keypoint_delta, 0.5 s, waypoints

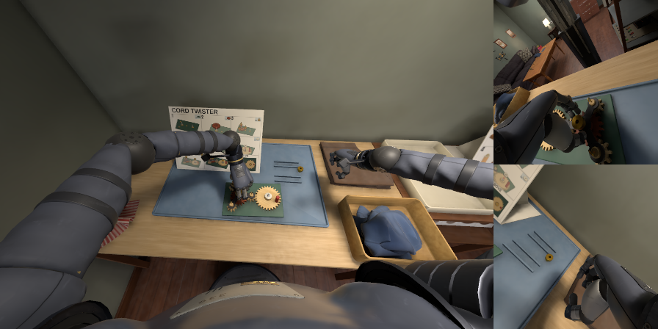R 357 547 389, 0 100 0, -11 0 99, 18, tips 17 24 106, 17 70 108, 6 43 74, -10 40 66, -21 39 60. L -34 616 328, -1 100 0, -39 0 92, 33, tips 15 -23 124, 23 -72 125, 6 -72 126, -10 -41 60, -22 -40 55. Camera 691, 0 79 61, 100 0 0

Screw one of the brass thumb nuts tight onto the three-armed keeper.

R499500500502499495501499504t500500500i500500499m500500500r500500499l500500500 L499498498465500453539500546t500500501i500500500r500501506l500500503
